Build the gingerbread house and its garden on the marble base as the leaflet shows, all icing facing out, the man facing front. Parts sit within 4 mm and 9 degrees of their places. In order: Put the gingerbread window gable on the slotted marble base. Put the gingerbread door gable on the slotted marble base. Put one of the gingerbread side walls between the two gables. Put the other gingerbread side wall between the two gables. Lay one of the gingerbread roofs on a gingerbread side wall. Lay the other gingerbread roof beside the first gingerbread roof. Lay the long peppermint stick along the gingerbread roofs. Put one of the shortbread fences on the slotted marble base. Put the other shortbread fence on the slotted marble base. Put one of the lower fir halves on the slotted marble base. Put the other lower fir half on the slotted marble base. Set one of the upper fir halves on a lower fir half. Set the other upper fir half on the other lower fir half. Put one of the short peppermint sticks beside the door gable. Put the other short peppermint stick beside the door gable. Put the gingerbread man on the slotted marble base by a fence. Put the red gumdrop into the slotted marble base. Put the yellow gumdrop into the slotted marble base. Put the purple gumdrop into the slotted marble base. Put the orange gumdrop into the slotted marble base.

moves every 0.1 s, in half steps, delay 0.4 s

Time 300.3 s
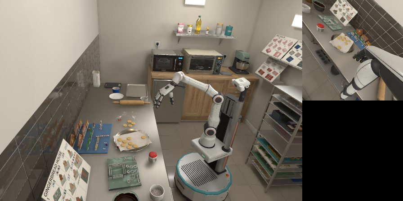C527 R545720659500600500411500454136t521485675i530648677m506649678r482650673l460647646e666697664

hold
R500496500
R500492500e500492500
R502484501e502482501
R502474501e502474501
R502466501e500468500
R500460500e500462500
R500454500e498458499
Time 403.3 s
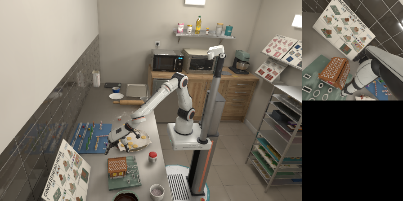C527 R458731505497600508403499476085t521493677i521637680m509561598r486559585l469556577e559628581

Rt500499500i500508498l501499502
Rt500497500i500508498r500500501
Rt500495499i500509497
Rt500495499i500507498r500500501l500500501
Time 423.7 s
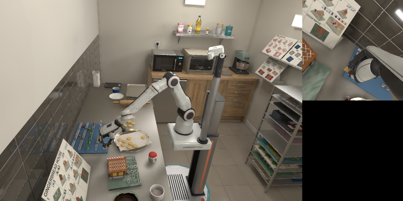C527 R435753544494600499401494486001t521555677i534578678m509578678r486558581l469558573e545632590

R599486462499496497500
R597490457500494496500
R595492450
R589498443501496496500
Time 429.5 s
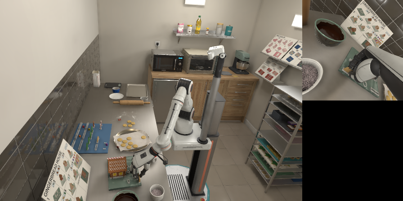C527 R498762483493600505404494472001t520555677i534578678m509578678r485561580l469559572e567632566

hold
Rt501507498i499496499m500496498
Rt500502499i500499499m500499499
Rt500499500i500501500m500501500
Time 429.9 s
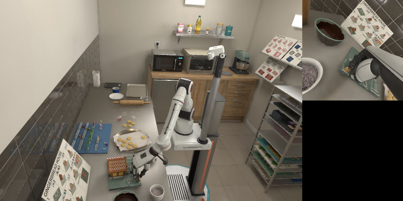C527 R498762483493600505404494472001t521555677i534578678m509577678r485561580l469559572e566632566

Rt500499500m500501500
Rt500498500i500502500m500502500
R500498500t500498500i500503500m500502500
Rt500495500i500505500m500505500r500499502l500499502
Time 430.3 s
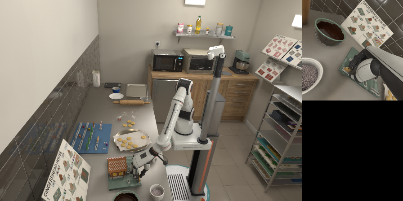C527 R498762483493600505404494472003t521554677i534579678m509578678r485561580l469559572e566633566

Ri500503500r500500505l500500504
R501498503r500498505l500499505
Rr501495506l501497508
R501494503t501500500r501497506
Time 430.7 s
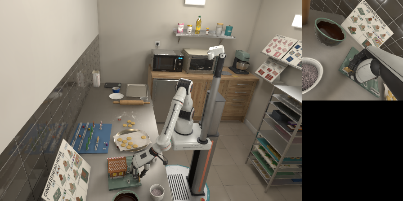C527 R498763483493600505404494472007t521552677i534581678m509580678r485561580l469559572e566633566

R501478503r500498505l501499503
R501458503l501500502
R498440506r500500503l501500502
R494432510r500500503
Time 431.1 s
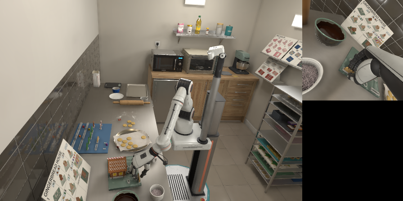C527 R498762483493600505404494472014t521548677i534584678m509584678r486558586l468558578e566633566

R490424520500502500500l501499502
R484418528502504501500r500501502
R476418538503506499500
R466428547503506499500
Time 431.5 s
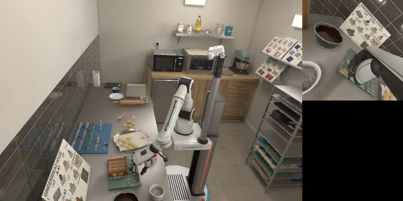C527 R498754484493600504404494472014t522548677i534584678m509584678r486556591l470556583e568630570

R448446559503504499500
R434470573504504500500
R428492579504506500500
R423502579502506501500
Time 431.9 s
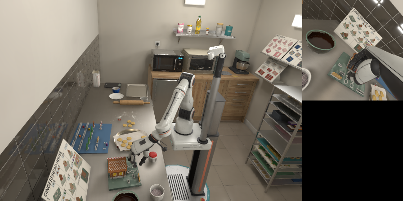C527 R494738489492600505404494474014t522548677i534584678m509584678r486557594l470555585e572625580

R426508576501504503500
R424512577501504503500
R425516575502504501500
R425520575502504501500
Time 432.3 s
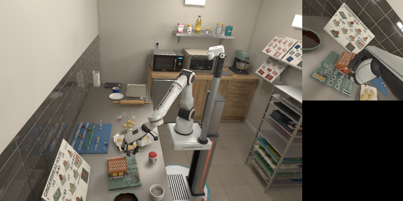C527 R479730506494600508403496478014t522548677i534584678m509584678r486557594l470555585e570623588

R428522572501504503500
R427526574503504503500
R427526574503504503500
R425528575501506503500
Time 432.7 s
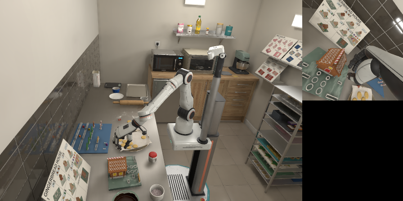C527 R464733520494599509402496480014t522548677i534584678m509584678r486557594l470555585e567623590

R425526575
R426526572501504503500
R428526572503504503500
R428528572503504503500
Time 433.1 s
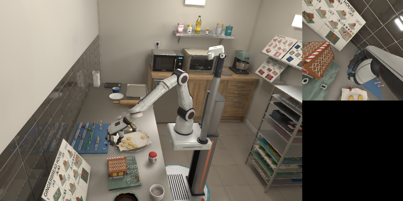C527 R448739536494599510402496483014t522548677i534584678m509584678r486557594l470555585e559626590

R426528576501504503500
R428528572501504503500
R427528574
R431528571501504503500t500499500i499502500m500502500
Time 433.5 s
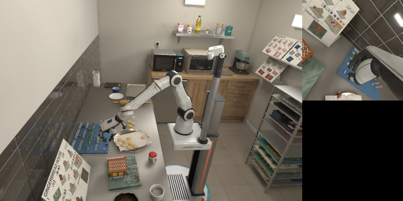C527 R432745552495599511401497486014t522548677i534584678m509584678r486557594l470555585e548630591

R446524560
R462520545i500501500
R482510523
R495502507501502503500
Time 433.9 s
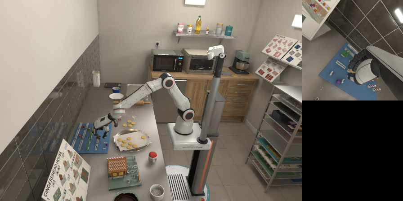C527 R415752568495599512401497488014t522548677i534584678m509584678r486557594l470555585e536636594

R500496500
hold
R502502501
R503516499501500503500
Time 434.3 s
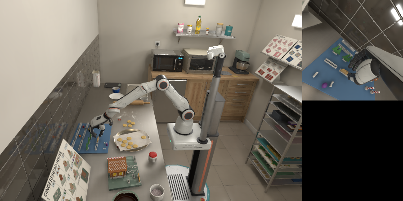C527 R407757578496599513401497490017t521548677i534586678m509586678r486557594l470555585e529641596

R503532499
R503538499
R502532501
R502516501
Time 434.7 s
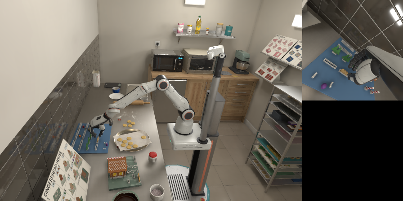C527 R406757578495599513401496490017t521548677i534585678m509586678r486557594l470555585e529641596

R504504501
hold
Rt500504500i500498500m500497500
Rt500506500i500496500m500495500
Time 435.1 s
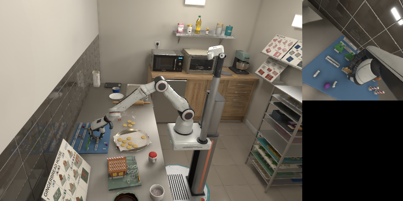C527 R406764578494599514401495490017t521548677i534585678m509586678r486557594l470555585e526644595

Ri500495500m500495500
Rt500505500i500495500m500495500
Rt500505500i500495500m500495500
Rt500505500i500495500m500495500
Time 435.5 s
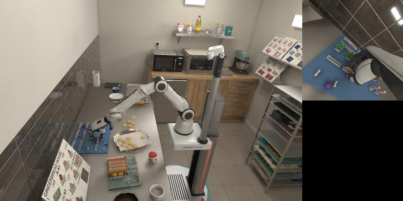C527 R406765578494599514401495490016t521548677i534585678m509585678r486557594l470555585e526644595

Rt500502499i499499499m500499499
Rt500505498i499499499m500498498r500500499l500501499
Rt501509496i499497498m499497497r500500496l500500497
Rt501511497i499495499m499495498l501500496
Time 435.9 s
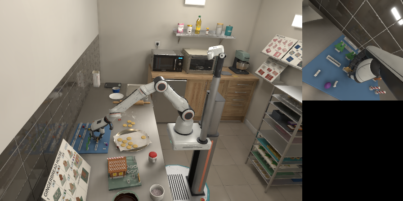C527 R406765578494599514401495490004t522554677i534579678m509579678r486557594l470555585e526644595

R502494501t501510497r500500496l501501496
R502476501r500500496l501501496
R507458499r500500496l501501496
R524446488r499500496
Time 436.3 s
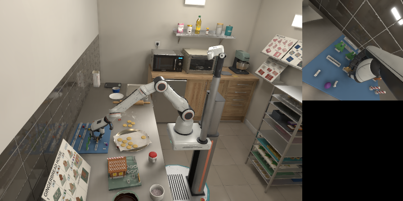C527 R406765578494599514401495490002t522555677i534579678m509579678r486557593l470556584e526644595

R544448477500498500500r499501496l500501497
R569464463r499501496l500501497
R587482449501496498500
R594494443501494498500r500501497l500501497
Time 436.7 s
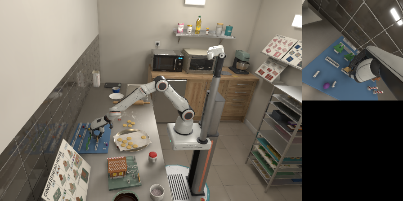C527 R407759577494599514401495490002t521556677i534579678m509578678r487557587l471556578e531640595

R594498443501494498500
R596500444
R596500444499496497500i499495498r500502499l500501499
R594500443499494497500
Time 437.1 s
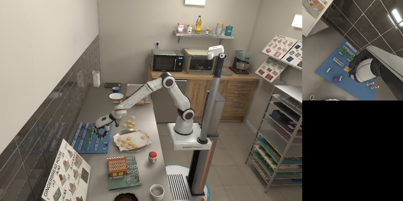C527 R420753569493599514401494488002t521556677i534578678m509578678r486558583l470558575e540633594

R597500442499494497500
R595502445500494496500t500510497r499502499
R596506444501494496500
R596508444501494498500
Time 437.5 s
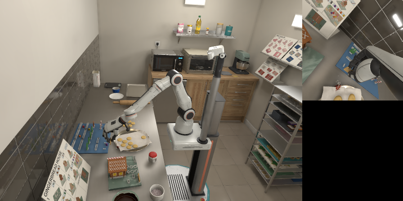C527 R440752557492599514401494485001t521556677i534578678m509578678r486559581l469559573e552628593

R595510445499494497500
R592516447
R590522448500496496500
R572526460
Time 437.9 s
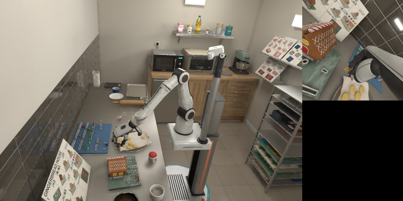C527 R460752544491599514402494480001t521556677i534578678m509578678r486561580l469559572e563624592

R552524473499498497500
R529516488499498497500
hold
hold
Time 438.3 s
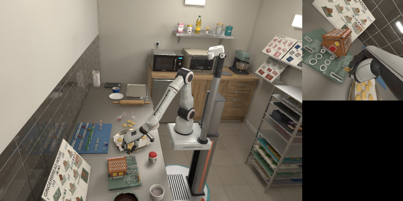C527 R480755532491599513403494477001t521556677i534578678m509578678r485561580l469559572e569623590

hold
R499504502497500497500
R499508502
R500512504496500499500
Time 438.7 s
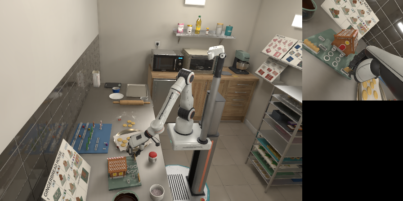C527 R487759528491599513403495476001t521556677i534578678m509578678r485561580l469559572e570623588

R501512503
R501512503
R501512503
R501508503
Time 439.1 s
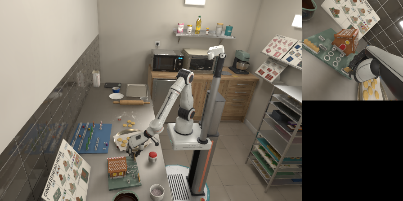C527 R487760528493599512403496476001t521556677i534578678m509578678r485561580l469559572e569623588

hold
hold
Rt501507498i499497499m500497499
Rt500502499i500499499m500499499
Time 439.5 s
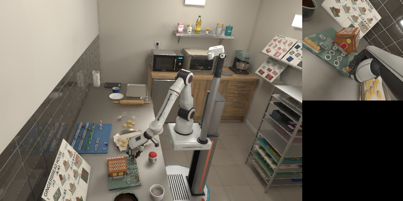C527 R487763528493599511403496476001t521556677i534578678m509578678r485561580l469559572e568624587

Rt500499500i500501500m500501500
Rt500499500i500501500m500501500
Rt500498500i500502500m500502500
Rt500498500i500503500m500503500
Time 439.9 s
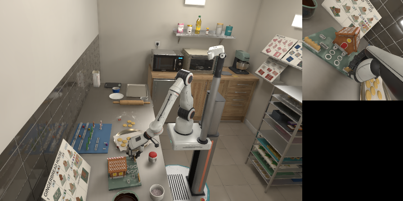C527 R487763528493599511403496476002t521555677i533578678m509579678r485561580l469559572e568624587

Rt500495500i500505500m500505500r500499502l500499502
Ri500503500m500503500r500500505
Rr500499506l501497507
Rr501495506l501499504
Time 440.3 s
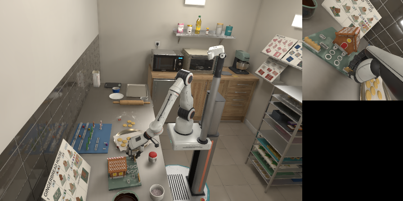C527 R487763528493599511403496476006t521553677i534580678m509580678r485561580l469559572e568624587

R501494503r500496506l501498507
R501478503r500498506l501499506
R501460503r500501505
R497448503502502501500r500500503
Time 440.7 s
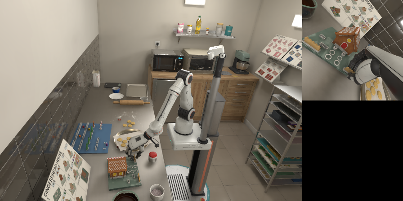C527 R487763528493599511403496476014t521549677i534584678m509584678r486560585l469557577e568624587

R488450504r500500502l501500501
R463462507503502499500
R436476513504504500500
R412484516504504501500
